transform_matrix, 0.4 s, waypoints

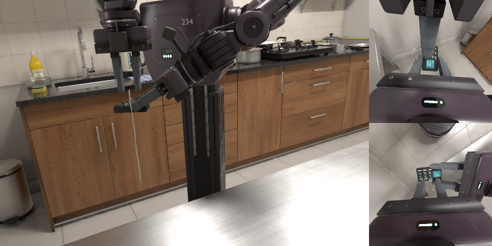R 476 4 1061, 0 0 -100, -26 97 0, 26. L 464 17 1018, 22 -84 -50, -97 -26 0, 39. Camera 1016 328 1177, -89 -33 -32, -33 94 -6
right matrix: -0.965 -0.261 0.001 0.476 -0.261 0.965 0.002 0.004 -0.001 0.002 -1.000 1.061; gripper: 0.026
left matrix: 0.132 -0.966 0.220 0.464 -0.483 -0.257 -0.837 0.017 0.866 0.004 -0.501 1.018; gripper: 0.039

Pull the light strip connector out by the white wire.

right matrix: -0.965 -0.261 0.002 0.477 -0.261 0.965 0.003 0.004 -0.002 0.002 -1.000 1.034; gripper: 0.021
left matrix: 0.132 -0.967 0.220 0.464 -0.483 -0.257 -0.837 0.017 0.866 0.004 -0.500 1.018; gripper: 0.029
